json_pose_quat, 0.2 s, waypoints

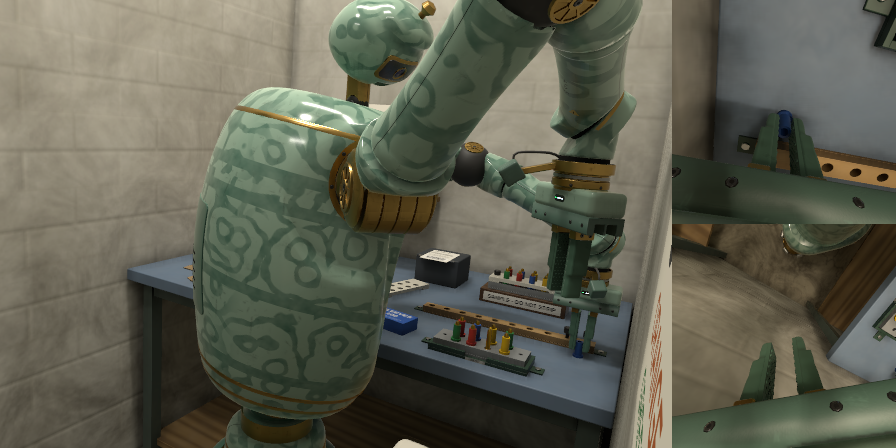R 313 -288 1030, -1 0 -100, -1 100 0, 19. L 571 -7 826, 0 0 -100, -74 67 0, 13. Base. Camera -96 -852 1203, 20 96 -18, 98 -19 7
{"right": {"position": [0.313, -0.288, 1.030], "rotation": [0.004, 0.003, -1.000, -0.001], "gripper": 0.019}, "left": {"position": [0.571, -0.007, 0.826], "rotation": [0.002, -0.405, 0.914, 0.002], "gripper": 0.013}, "base": [0.000, 0.000, 0.000]}

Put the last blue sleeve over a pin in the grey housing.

{"left": {"position": [0.570, -0.007, 0.827], "rotation": [0.003, -0.405, 0.914, 0.002], "gripper": 0.001}}
